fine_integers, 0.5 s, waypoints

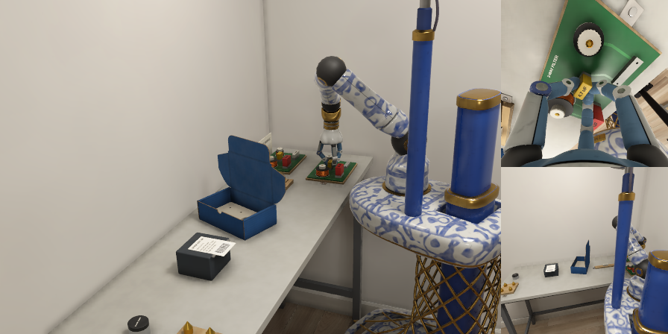R 445 -70 887, 1 -1 -100, -92 -39 0, 9, tips 0 -16 145, 5 10 142, -5 10 142. Base. Camera -851 1481 1691, 70 -61 -37, -67 -74 -6
44497,-7005,88731,26178,-17355,138,879,0,-1564,14455,454,968,14224,-478,974,14162,0,0,0

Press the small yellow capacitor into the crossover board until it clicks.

44470,-7008,88674,26205,-17351,167,1537,0,-2028,14512,747,1210,14317,-781,1210,14262,-4,2,2
